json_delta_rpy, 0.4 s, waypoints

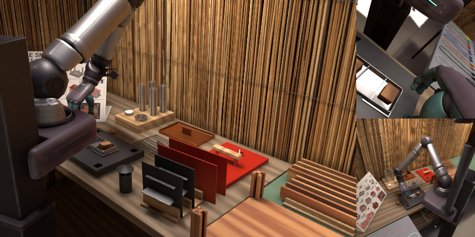R 352 124 103, 1 0 -100, -96 28 -1, 45, tips 15 17 125, 24 77 126, 6 77 125, -10 40 66, -21 39 59. Base. Camera -674 -709 654, 84 38 -39, 41 -91 2

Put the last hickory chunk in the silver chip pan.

{"arm": {"position": {"x": 36.5, "y": 75.3, "z": -19.9}, "rotation": {"roll": 0.0, "pitch": 0.4, "yaw": 8.4}, "grip": 0.46, "thumb": {"thumb_x": 0.1, "thumb_y": 0.1, "thumb_z": 0.0}, "index": {"index_x": 0.0, "index_y": 0.1, "index_z": 0.0}, "middle": {"middle_x": -0.1, "middle_y": 0.0, "middle_z": 0.0}, "ring": {"ring_x": -0.1, "ring_y": 0.0, "ring_z": 0.1}, "little": {"little_x": 0.3, "little_y": 0.0, "little_z": 0.0}}, "base": {"forward": -0.1, "left": 0.1, "turn_left": 0.0}}
